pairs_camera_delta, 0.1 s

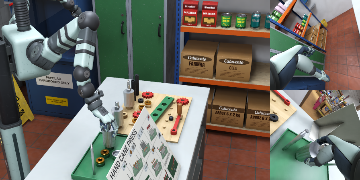R -112 176 1621, 2 89 46, 80 26 -54, 50, tips 12 8 105, 20 71 105, 5 71 106, -8 36 47. L -293 -367 2350, 2 88 47, -87 25 -43, 81, tips 13 10 103, 18 -89 104, 3 -89 105, -11 -90 102. Base. Camera 1013, -3 -88 -47

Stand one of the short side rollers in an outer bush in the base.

R: position x=-1 y=+0 z=+1 rotation rx=+0.1 ry=+0.0 rz=+0.1 grip=+5 thumb thumb_x=+0 thumb_y=-4 thumb_z=-1 index index_x=+0 index_y=+5 index_z=+0 middle middle_x=+0 middle_y=+5 middle_z=+0 ring ring_x=+0 ring_y=+0 ring_z=+0 | L: position x=+0 y=+0 z=+0 rotation rx=+0.0 ry=+0.0 rz=-0.1 | base forward=+0 left=+0 turn_left=+0.0
